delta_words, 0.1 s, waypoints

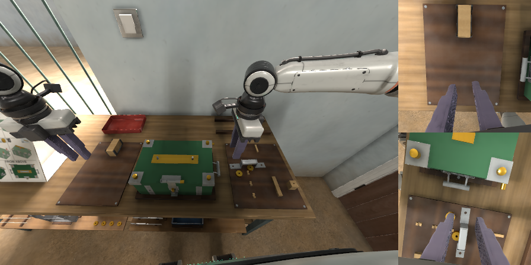R 129 385 287, -1 100 0, -3 0 100, 38. L -392 365 250, 0 100 -1, 99 0 15, 28. Base. Head -6 46. Camera 1317, 0 72 70, 100 0 0

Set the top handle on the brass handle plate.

R right 52 down 26 away 6 cw 3 L right 0 tipaway 1 B500500500 E501500
